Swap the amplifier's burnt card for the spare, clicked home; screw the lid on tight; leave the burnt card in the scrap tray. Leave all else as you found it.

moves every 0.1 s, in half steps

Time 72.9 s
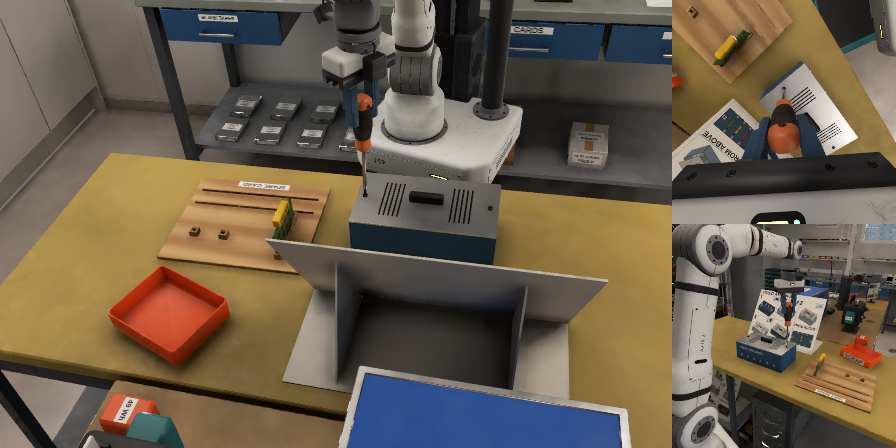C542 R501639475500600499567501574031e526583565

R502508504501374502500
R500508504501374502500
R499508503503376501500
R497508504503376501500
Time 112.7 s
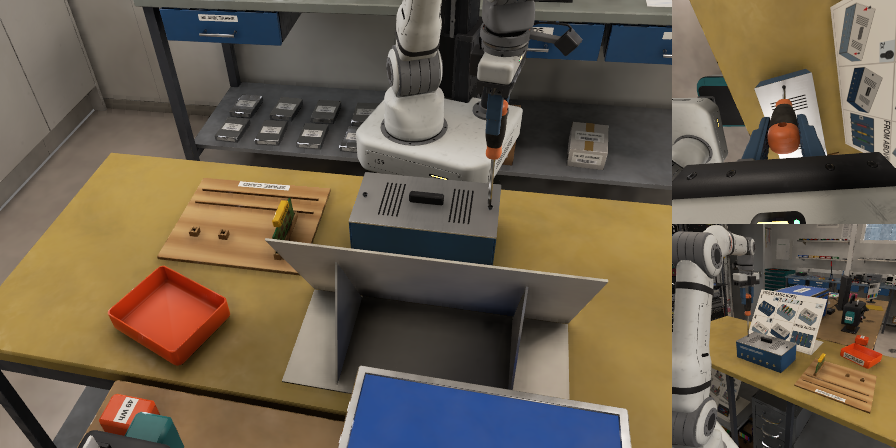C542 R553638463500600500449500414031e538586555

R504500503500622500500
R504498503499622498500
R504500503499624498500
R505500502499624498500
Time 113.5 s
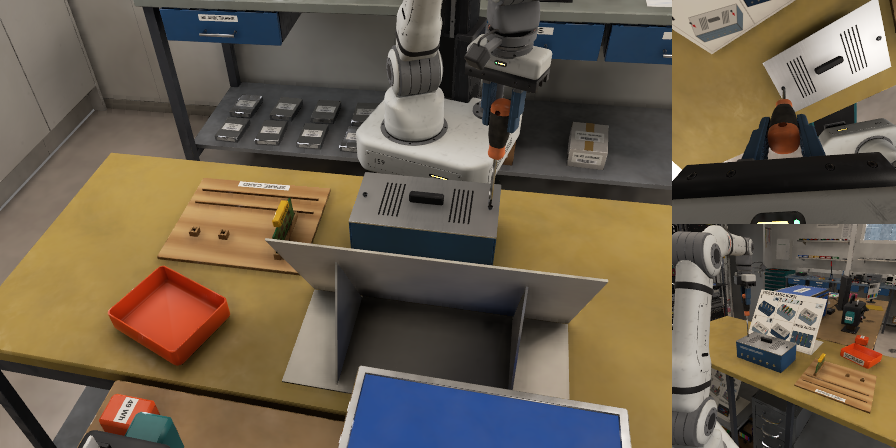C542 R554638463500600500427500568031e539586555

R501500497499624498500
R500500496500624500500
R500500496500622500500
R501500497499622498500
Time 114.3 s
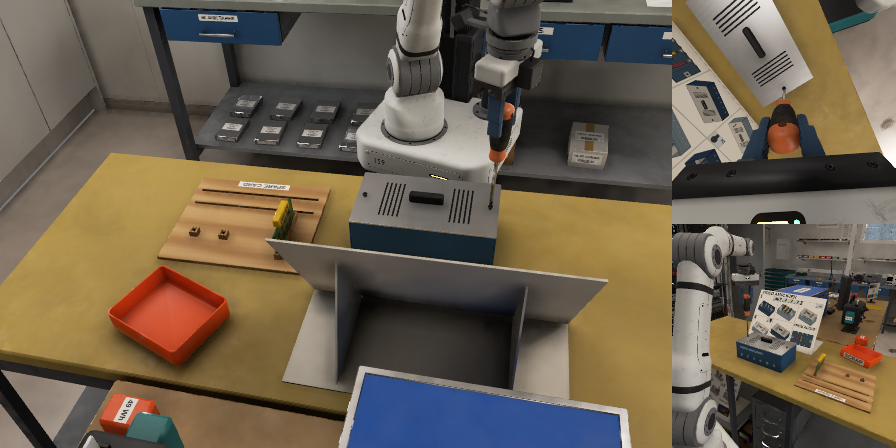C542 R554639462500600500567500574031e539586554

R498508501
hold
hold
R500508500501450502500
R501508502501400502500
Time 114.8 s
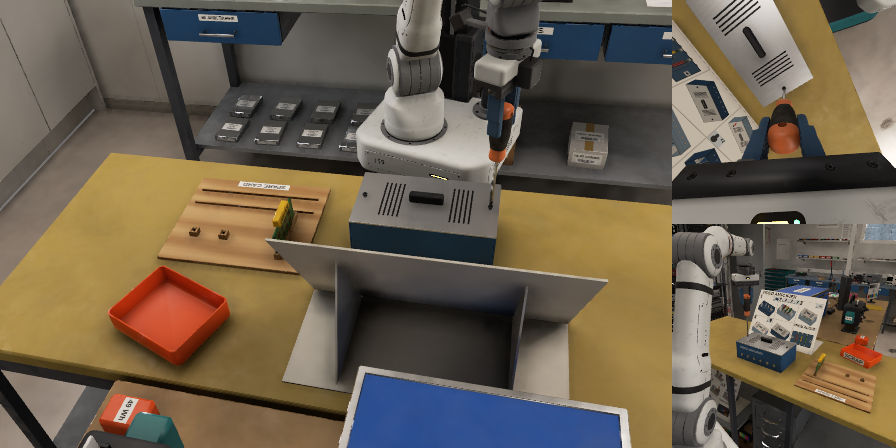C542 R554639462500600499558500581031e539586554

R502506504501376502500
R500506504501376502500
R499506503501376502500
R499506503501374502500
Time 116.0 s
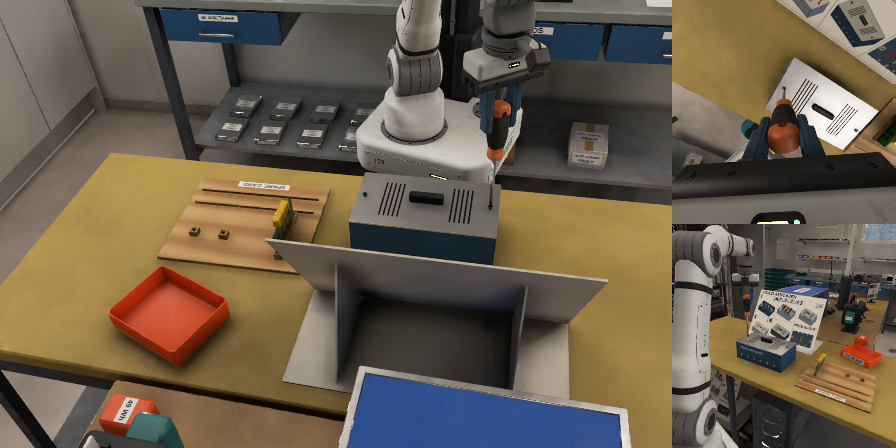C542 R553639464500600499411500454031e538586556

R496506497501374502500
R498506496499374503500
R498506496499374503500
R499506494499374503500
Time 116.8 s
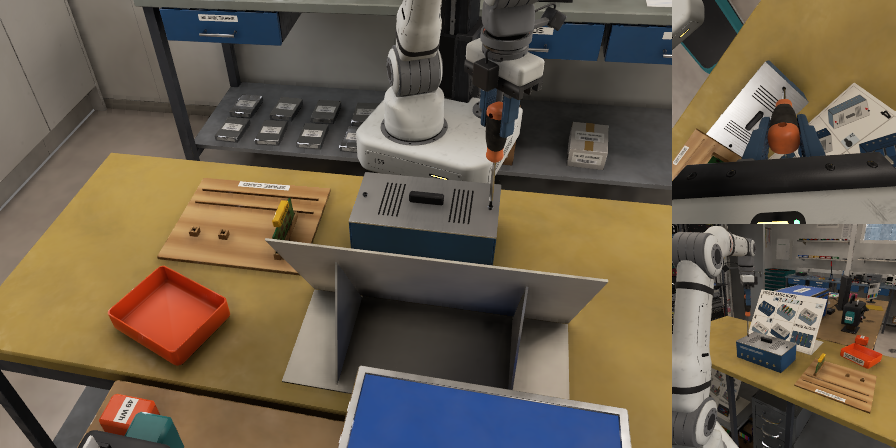C542 R553639462500600500556499417031e538586554

R501498497501424502500
R499494498500478500500
R498492501500542500500
R497492504500594500500
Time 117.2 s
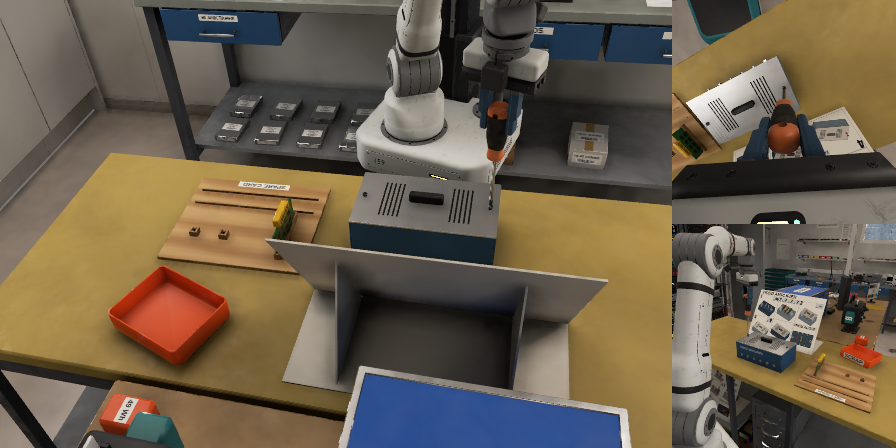C542 R553638462500600500578500437031e538586554

R497496504500618500500
R497498504500622500500
R500500504500622500500
R502500504500624500500
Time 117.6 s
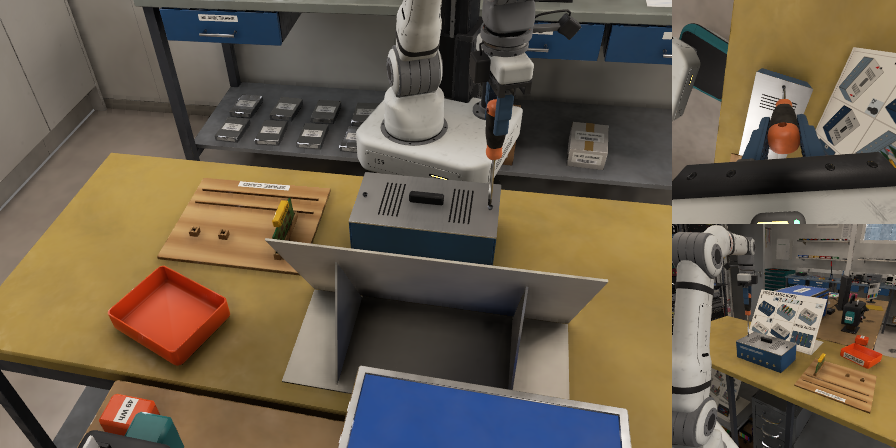C542 R553638462500600500503500400031e538586555

R503500505502624499500
R502500504501622497500
R502500504499622498500
R502498504500624500500
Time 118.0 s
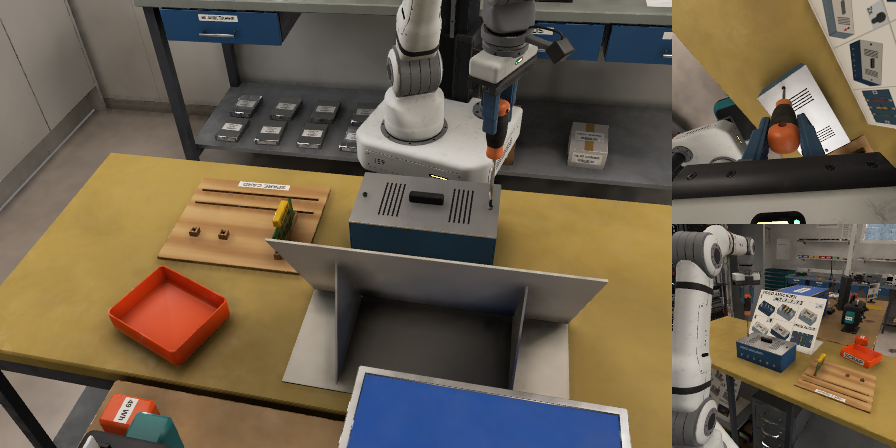C542 R553638463500600500432500427031e538586555

R504498503500624500500
R504500500502624499500
R504500500501624497500
R504500498499622498500
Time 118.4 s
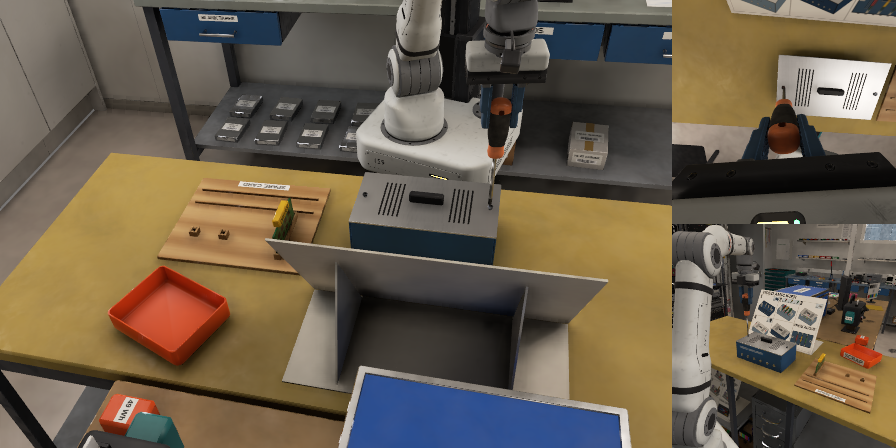C542 R554638463500600500402500520031e538586555

R504500498500622500500
R504498498500624500500
R503500496500624500500
R501500497499624498500
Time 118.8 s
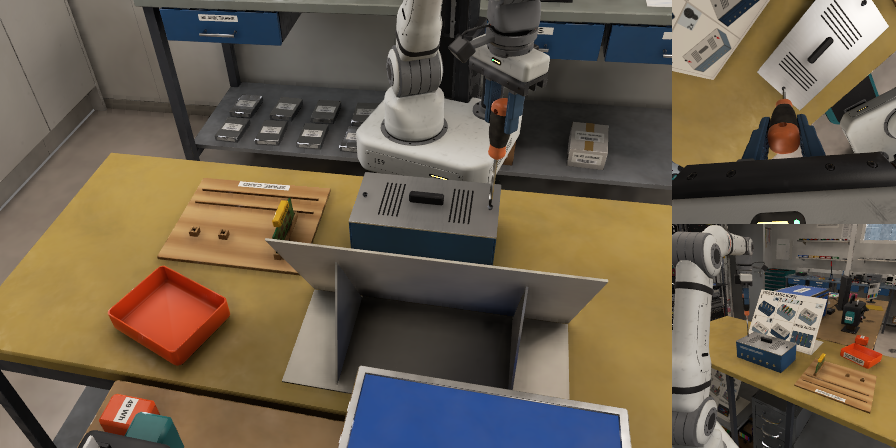C542 R554638463500600500454500589031e539586555

R501500497499622498500
R500500496500622500500
R500500496502624499500
R498502496500616500500
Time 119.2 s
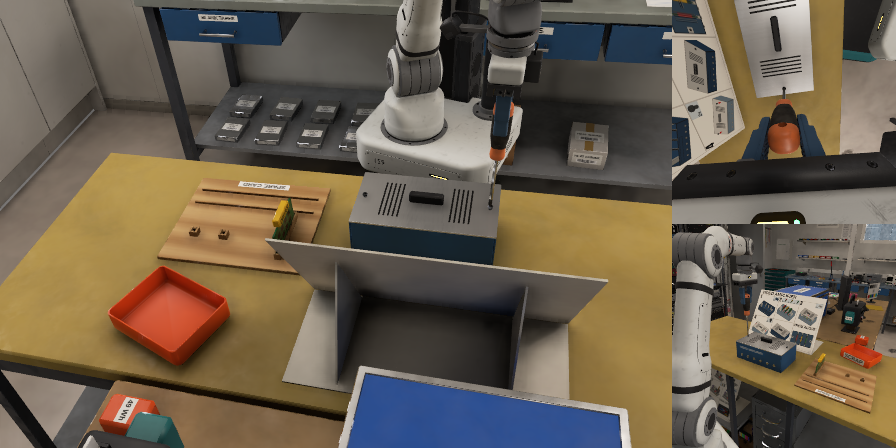C542 R555638462500600500540500592031e539586554

R497504499500574500500
R500508500500520500500
R501508502500456500500
R502506504500406500500
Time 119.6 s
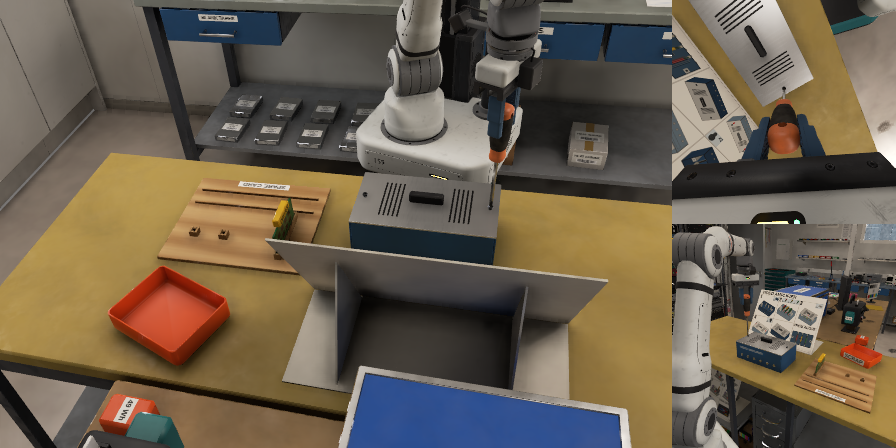C542 R554639462500600500557500582031e539586554

R500506504501380502500
R500506504501374502500
R499506503501374502500
R497506504501376502500
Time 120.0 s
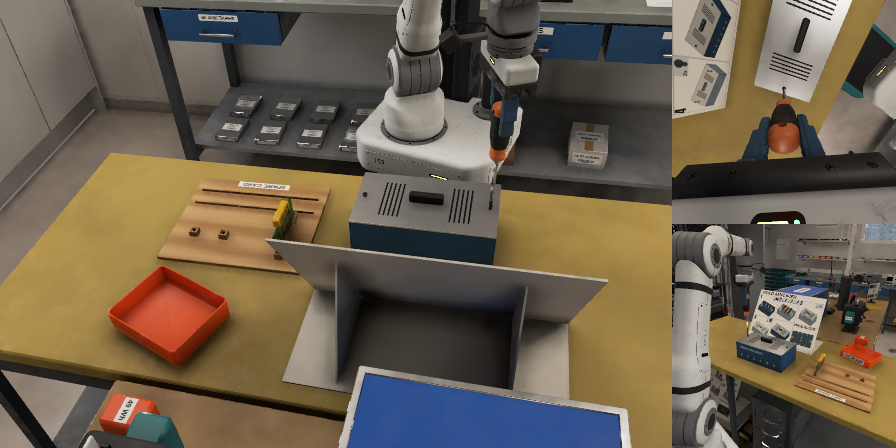C542 R555639463500600499474501597031e539586555

R497506504501376502500
R496506502501374502500
R496506502501374502500
R496506500501374502500
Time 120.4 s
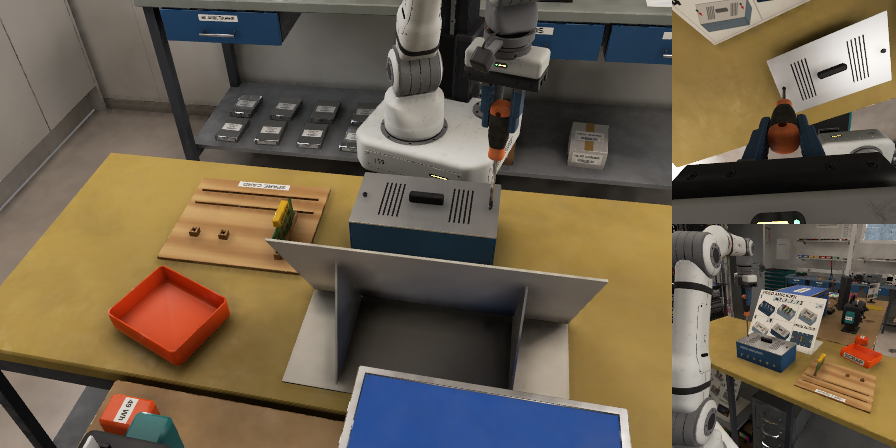C542 R554639463501600499413501550031e538586555

R496506500499374503500
R496506500499374503500
R495506498499376503500
R495506498501376502500
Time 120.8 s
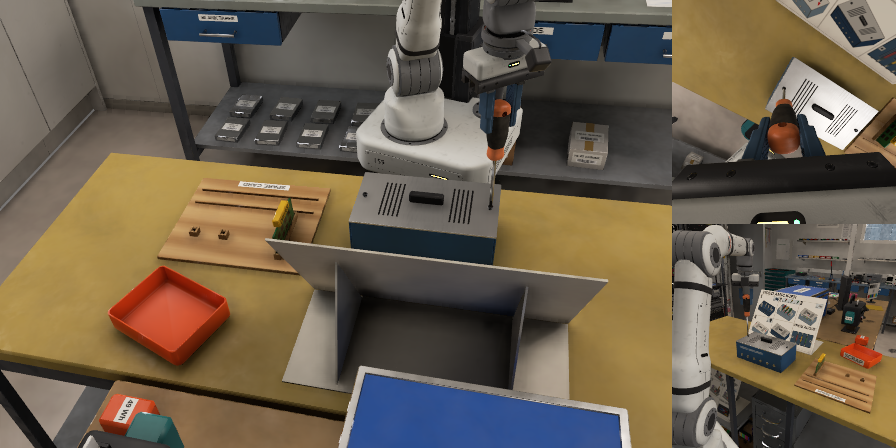C542 R553639464500600499407500464031e538585556

R495506496501374502500
R498506496499374503500
R498506496499374503500
R500506496499374503500
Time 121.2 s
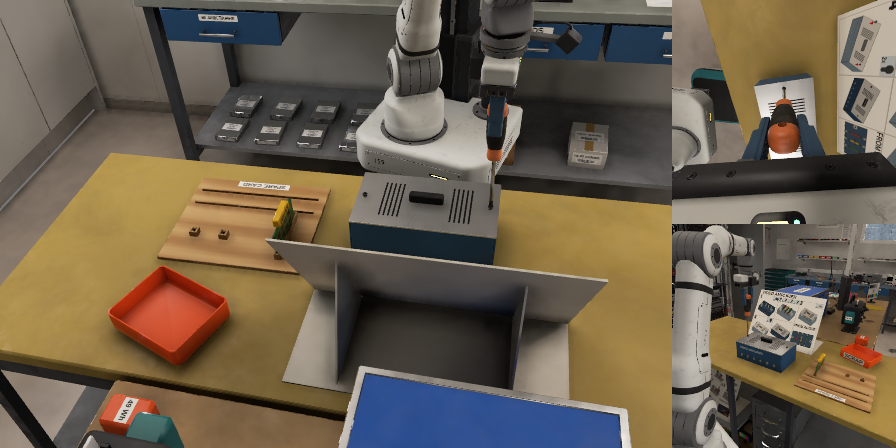C542 R553639463501600499481500402031e538586555

R499506494499376503500
R500506496499376503500
R502506495499374503500
R502506495499382503500
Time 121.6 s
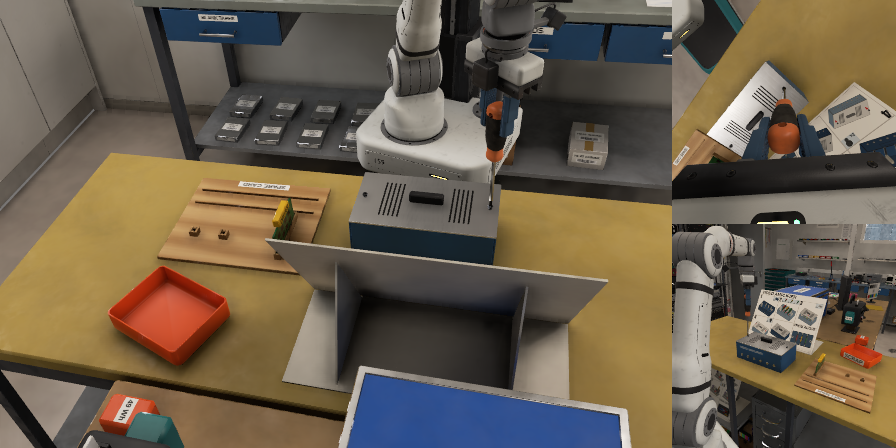C542 R553639462500600500564499424031e538586554

R503506496501424502500
R501506497500470500500
R500506500
R500506500500498500500
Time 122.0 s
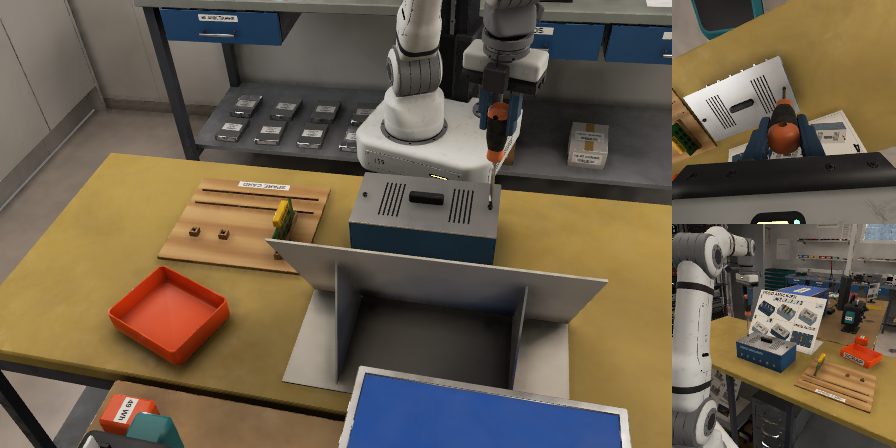C542 R553639462500600500586500449031e538586554

R500504500
R500494500
R500480500
R498460501500502500500
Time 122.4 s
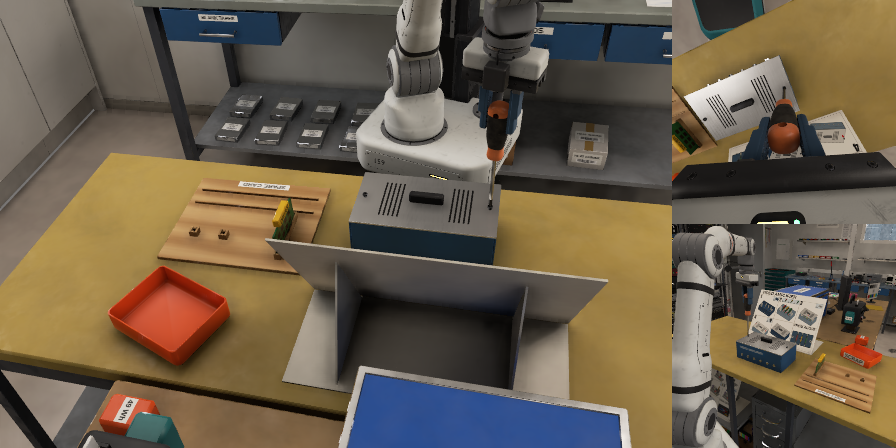C542 R553638462500600500586500449031e538586554

R488452504500508500500
R452462516500532500500
R412478531500558500500
R384490541500576500500
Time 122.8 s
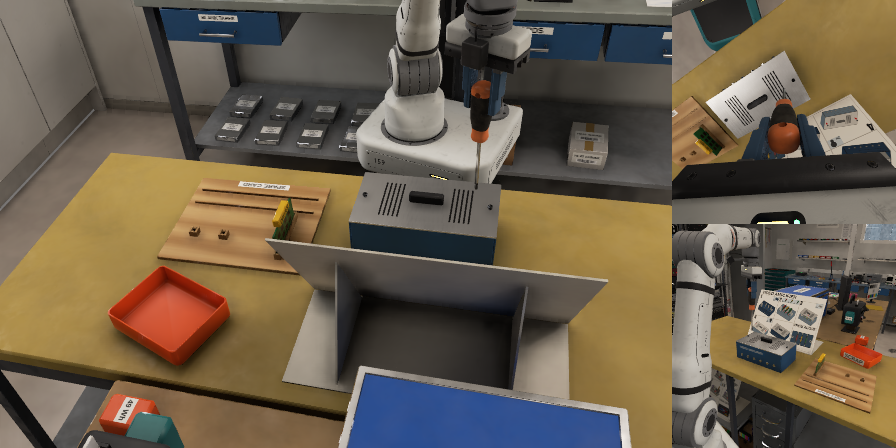C542 R547630464500600500577500436031e535585557

R374498544500582500500
R372500545500584500500
R370498546501586502500
R372498545501586502500
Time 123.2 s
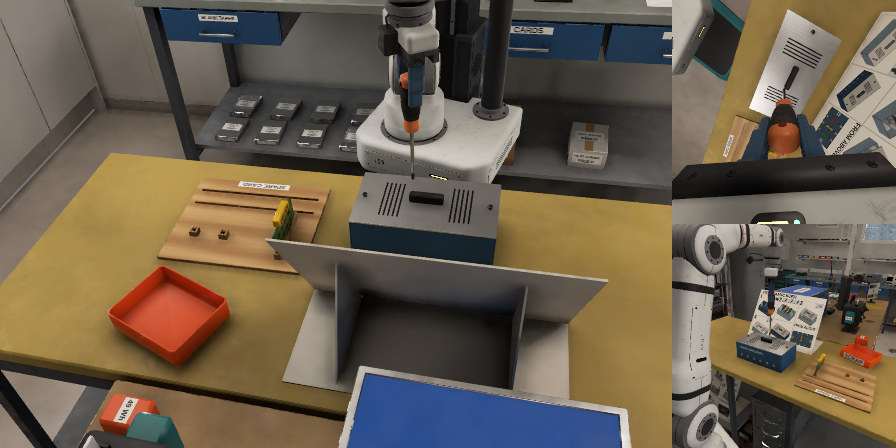C542 R520629473501600499528499404031e529582566

R372500545501586502500
R370500546501586502500
R370500546500586500500
R371500543500586500500
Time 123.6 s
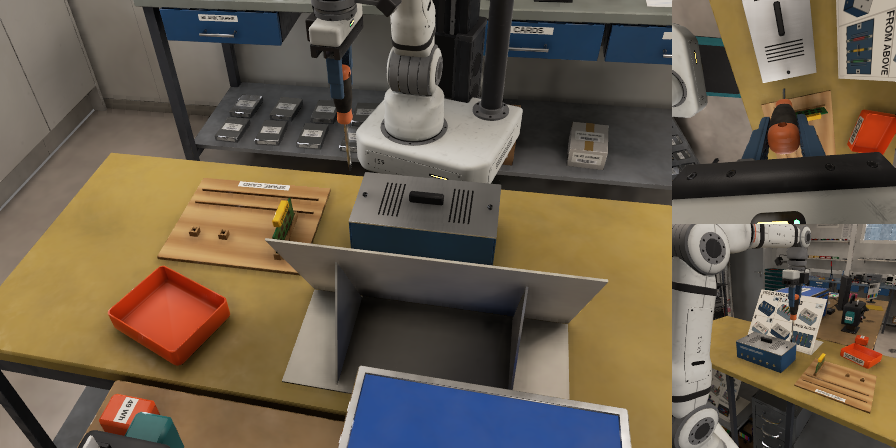C542 R490629483500600499459500409031e525582570

R371500543501586502500
R369500544503588501500
R372502545500590500500
R376512543500600500500
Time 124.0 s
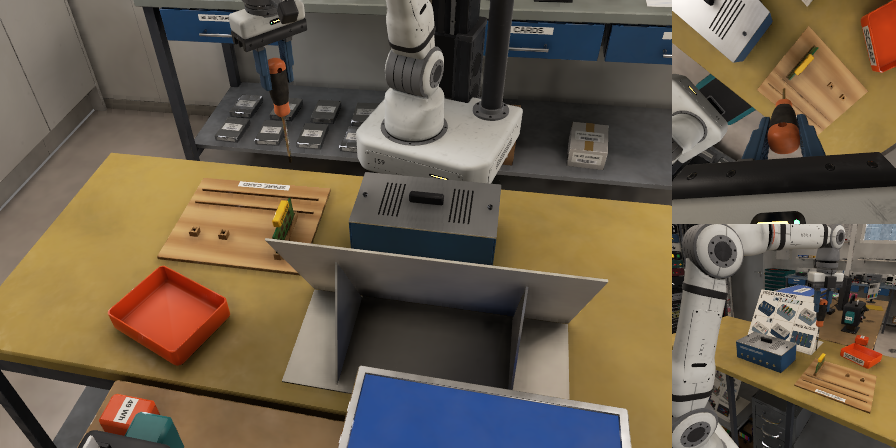C542 R463630492501600499412500452031e517583568

R384520541501608502500
R400530533503614501500
R417538528500616500500
R433544522500616500500
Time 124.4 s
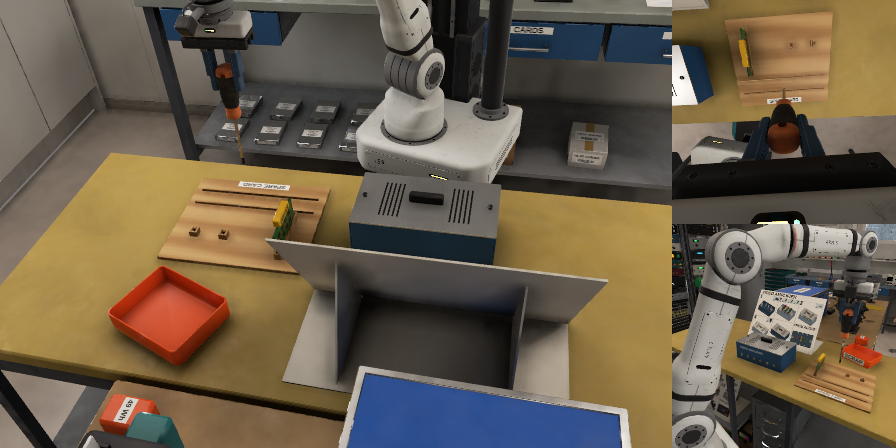C542 R442635500500600500405500530031e508586565

R439544521500616500500
R442546519500616500500
R445546520500614500500
R447546519500612500500
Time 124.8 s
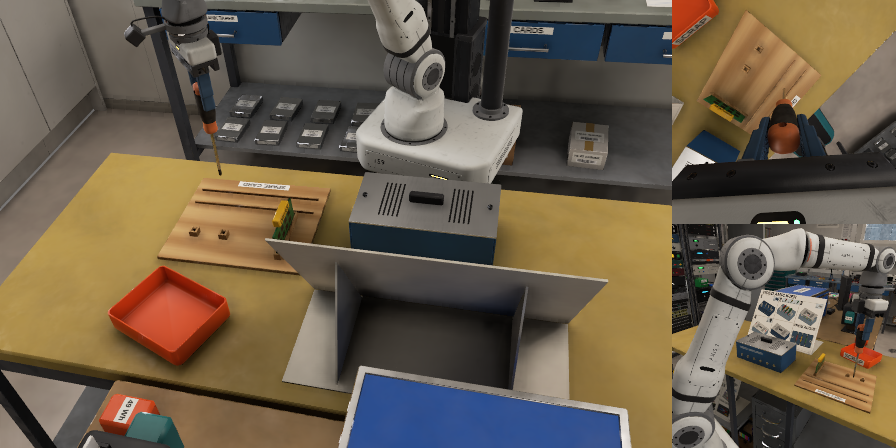C542 R430645504500600500459500591031e501588564

R449542518500604500500
R460532514500580500500
R473520510498554501500
R488510504498528501500
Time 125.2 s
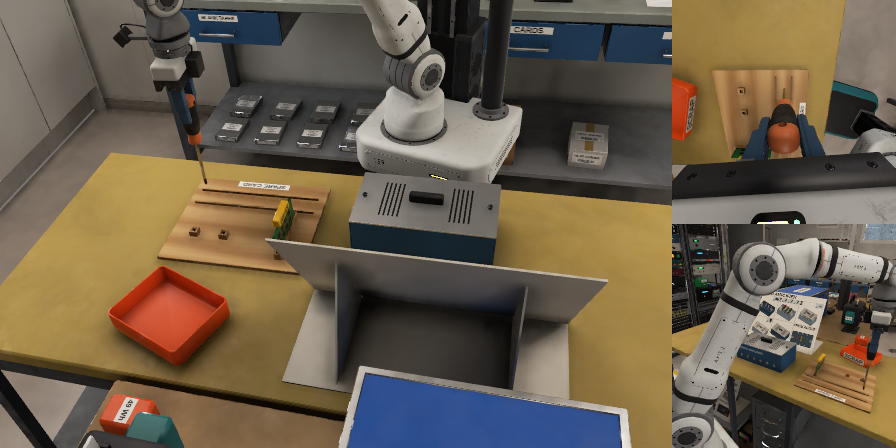C542 R421652507500600500517500598031e496591562

R496502502500510500500
hold
hold
R501514502
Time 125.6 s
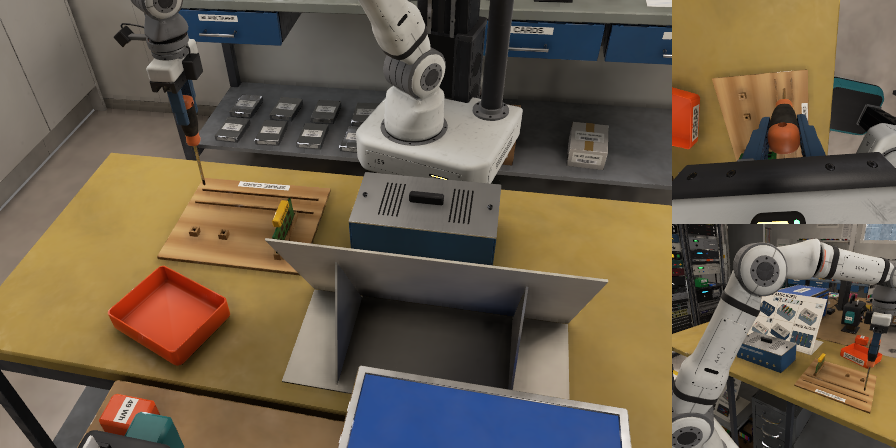C542 R421653507500600500522500598031e496591562

R501528502
R501534502
R501528502
R500522500
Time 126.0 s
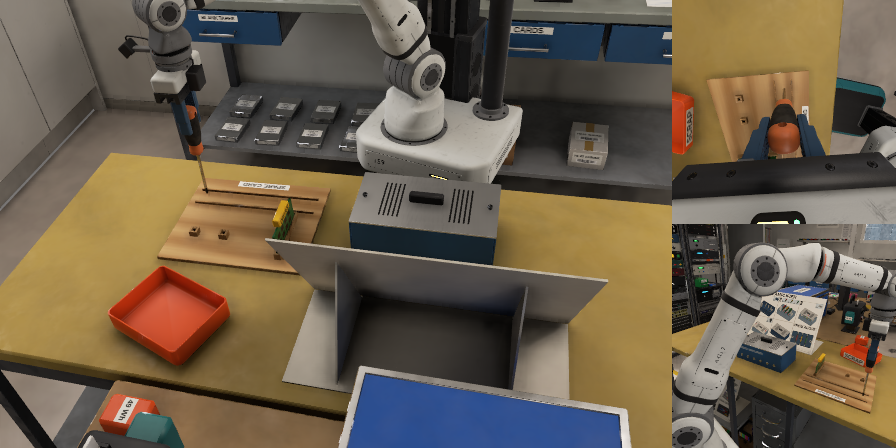C542 R421659507500600500522500598031e496591562

R504516500
R522510495
R546510489
R572518482
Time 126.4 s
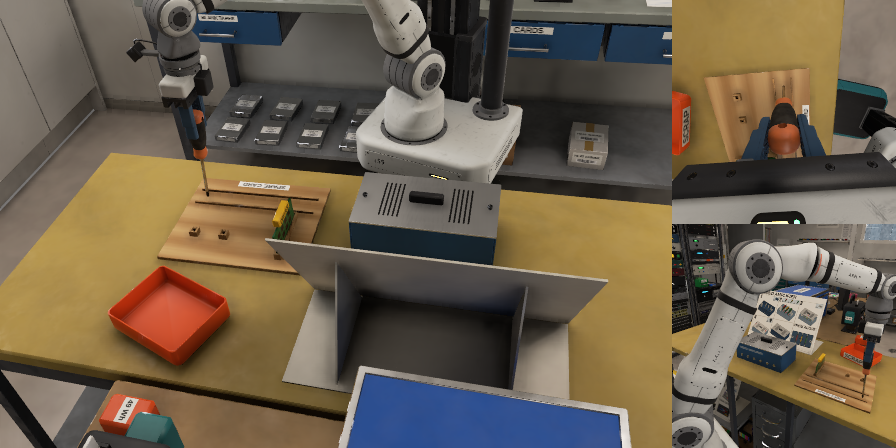C542 R423661507498600500522501598031e499589563

R588526478
R593540475
R593552475
R588564478
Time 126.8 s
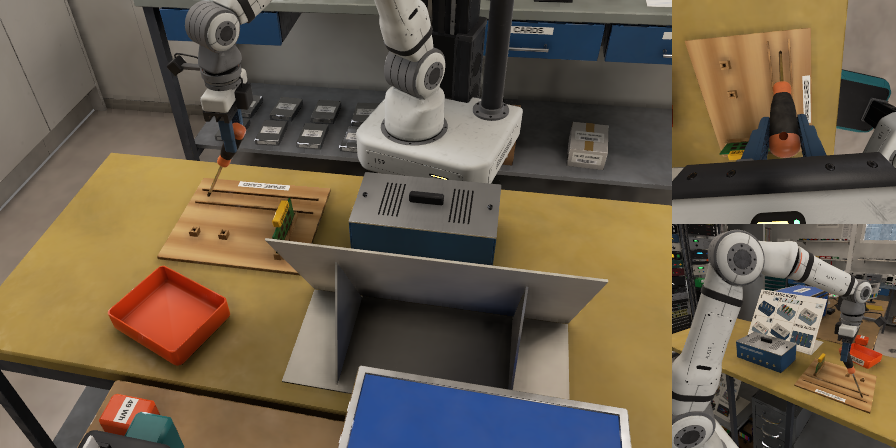C542 R441666503498600501522500598032e508586565

R580572480
R566578483
R555582484
R544580488
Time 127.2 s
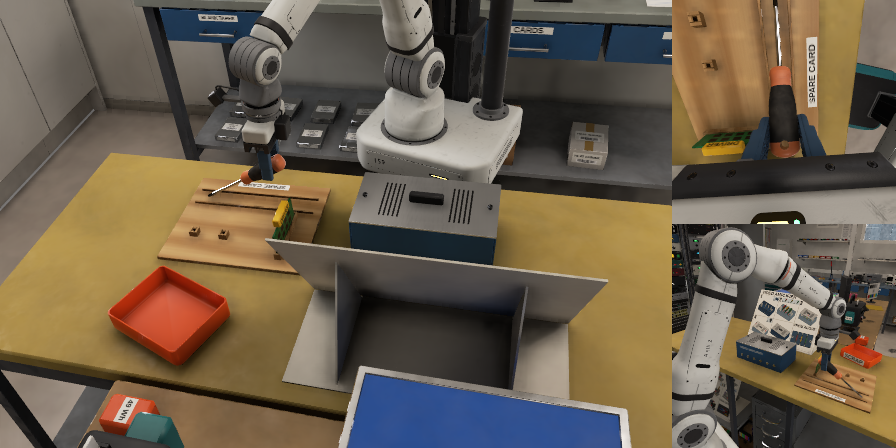C542 R457683499498600501522500598032e512585564

R532574492
R520558496
R512546498
R506530499
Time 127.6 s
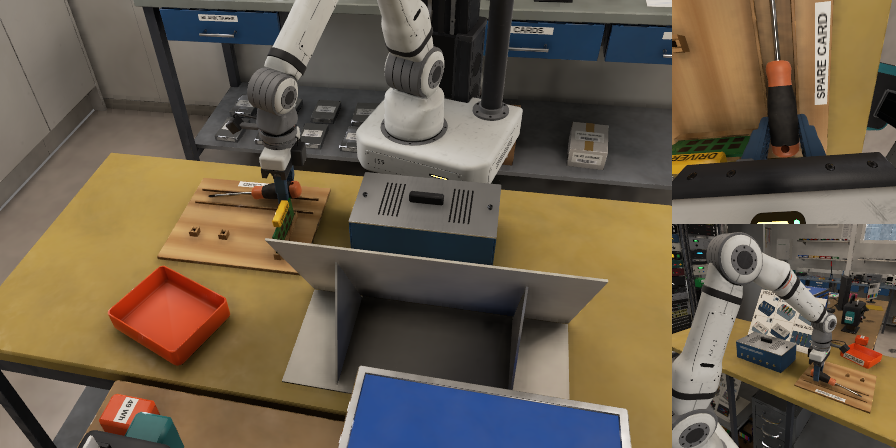C542 R462696498498600500522500598032e510587560

R502520499498500496510
R499510498498500496508
R499504498
hold
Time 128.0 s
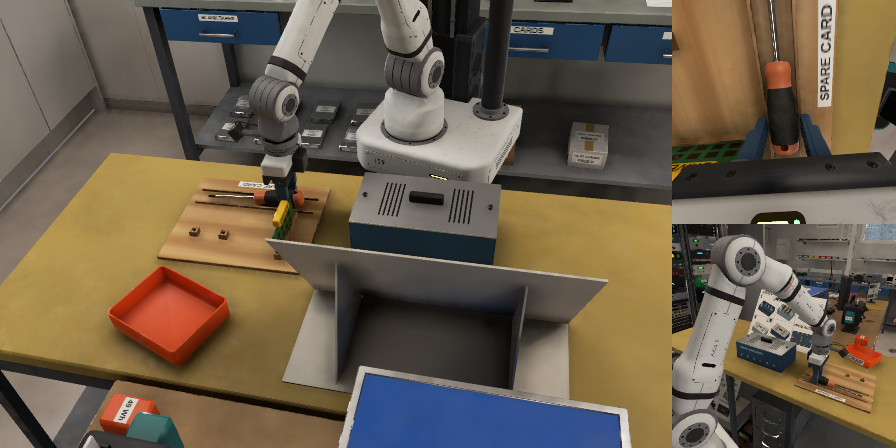C542 R462699497499600500522500597039e509587559

R500496500
R500474500
R502446499
R506410499
